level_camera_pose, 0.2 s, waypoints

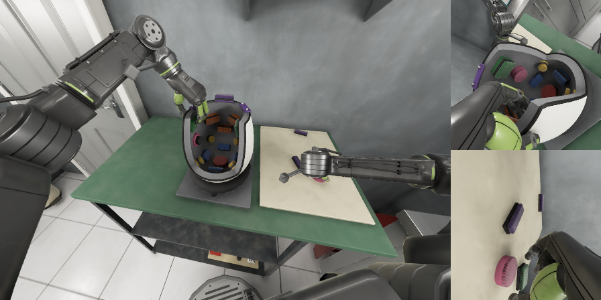R 370 449 369, 71 71 -3, 4 0 100, 39, tips 15 10 125, 15 84 125, 6 44 74, -10 40 66, -21 39 59. L -108 254 430, -12 97 22, -95 -18 25, 27, tips 16 -25 124, 26 -67 125, 6 -66 125, -10 -43 56, -22 -42 51. Base. Camera 501, 0 68 74, 100 0 0
R593612342571571497504500600039t500500500i500500500m500500500r500500500l500500500 L473563357488597522405482525027t500500500i500500500m500500500r500500500l500500500 B500500500

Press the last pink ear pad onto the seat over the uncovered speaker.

R593614342571571496504501600038t499500499i499499500r500501499l499500500 L474564358487596523405481526012t506449470i495523492m498524488r500501500l501501501
